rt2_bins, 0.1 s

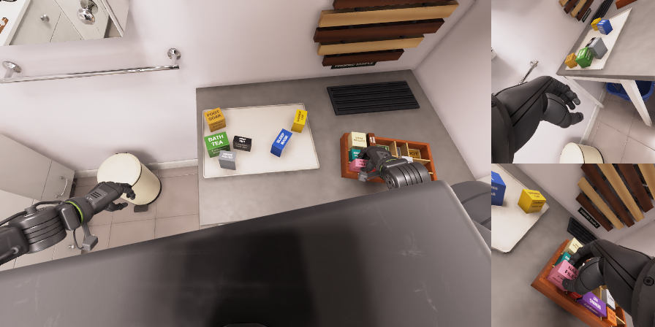R 310 -442 96, 9 -5 -99, 94 -34 10, 22, tips 12 22 104, 20 56 105, 5 57 105, -9 36 47, -18 35 42. L 322 284 141, 8 -6 -99, -78 61 -10, 12, tips 13 -26 105, 20 -52 105, 6 -51 105, -9 -34 56, -18 -33 50. Base. Head -12 66. Camera 109 -11 730, 40 -8 -91, -20 -98 0

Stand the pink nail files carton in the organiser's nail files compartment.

0 129 128 126 128 128 128 232 128 128 128 128 128 128 128 128 128 128 128 128 128 128 128 128 128 128 128 128 128 217 128 128 128 128 128 128 128 128 128 128 128 128 128 128 128 128 128 128 128 128
